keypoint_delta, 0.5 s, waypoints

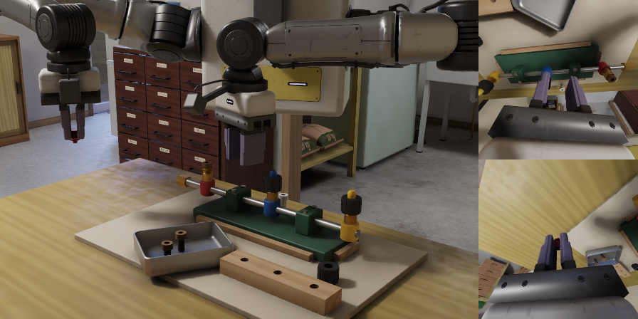R -280 262 1021, 0 100 0, 97 0 22, 10. L 9 278 936, 0 100 -1, -55 1 84, 30. Base. Camera 417, 0 29 96, 100 0 0

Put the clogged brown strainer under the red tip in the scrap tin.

R500500500504500501496500499 L439509590512499506490499495 B500500500
